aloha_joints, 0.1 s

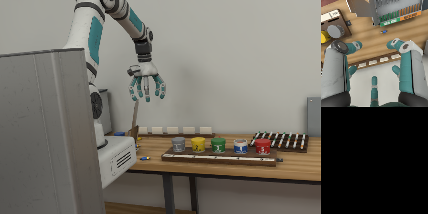R joints -6 26 87 1 64 -16, 651 63 226, 6 2 -100, 93 36 6, 102, tips 0 -59 147, 56 -18 146, 35 47 147, -35 48 147, -57 -18 147. Torso joints 683. Base. Camera -591 -514 427, 91 38 -18, 37 -92 -9
[-0.102, 0.456, 1.516, 0.019, 1.108, -0.277, 0.65, 0.000, -0.059, 0.147, 0.056, -0.018, 0.146, 0.035, 0.047, 0.147, -0.035, 0.048, 0.147, -0.057, -0.018, 0.147, 0.683, 0.000, 0.000, 0.000]

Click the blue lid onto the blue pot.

[-0.105, 0.456, 1.517, 0.017, 1.108, -0.274, 0.65, 0.000, -0.059, 0.147, 0.056, -0.019, 0.146, 0.035, 0.048, 0.147, -0.035, 0.048, 0.147, -0.056, -0.018, 0.147, 0.683, -0.001, 0.030, 0.000]
